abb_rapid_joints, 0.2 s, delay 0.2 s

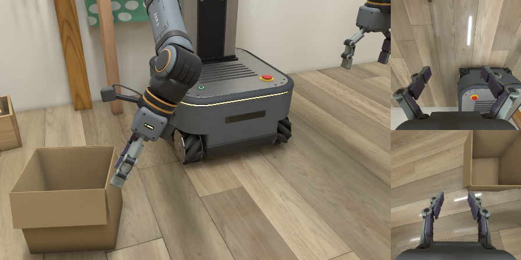R joints 25 9 41 -26 -66 -65, 502 -421 266, 0 -53 -85, -95 26 -16, 56. L joints 0 0 101 0 -100 0, 423 217 375, 0 0 -100, 0 -100 0, 106. Torso joints 351. Camera 1046 -475 669, -81 31 -51, 35 94 1
T_ROB_R: MoveAbsJ [25.0,8.7,40.6,-26.1,-66.2,-64.9], vmax, fine, tool0;
T_ROB_R: g_MoveTo 55.9;
T_ROB_L: MoveAbsJ [-0.1,0.0,100.5,-0.1,-100.4,0.0], vmax, fine, tool0;
T_ROB_L: g_MoveTo 106.0;
Set_torso [350.6];

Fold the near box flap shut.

T_ROB_R: MoveAbsJ [27.0,8.5,35.7,-27.1,-63.6,-63.5], vmax, fine, tool0;
T_ROB_L: MoveAbsJ [-0.2,0.0,99.1,0.0,-98.8,0.0], vmax, fine, tool0;
Set_torso [306.6];
